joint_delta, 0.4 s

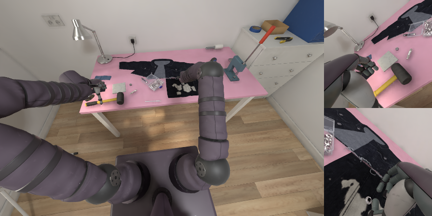R joints -3 57 -17 83 -40 0 30, 780 -285 30, 5 -1 -100, 100 2 5, 6, tips 16 26 122, 16 58 123, 6 35 80, -9 33 70, -22 32 63. L joints 7 9 -4 128 -73 9 52, 564 322 202, 0 0 -100, -100 0 0, 114, tips 15 24 137, 21 -109 141, 4 -109 141, -13 -110 136, -28 -111 118. Torso joints 492. Camera 43 -8 773, 54 -7 -84, -12 -99 0

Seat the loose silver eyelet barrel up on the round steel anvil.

R490531475493517474503501t500500500i500500500m500500500r500500500l500500501
